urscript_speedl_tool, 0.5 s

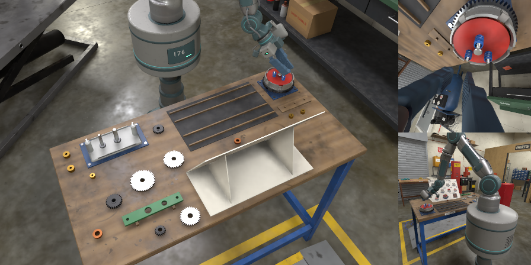R 355 962 1147, 65 70 -28, 39 1 92, 25. Base. Camera 1084, -1 77 64, 100 1 0

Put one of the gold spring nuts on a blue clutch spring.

speedl(in_tool([-0.004, -0.132, 0.083, -0.44, -0.02, -0.41]), a=5)
rq_move(179)
set_base([0.000, 0.000, 0.000])
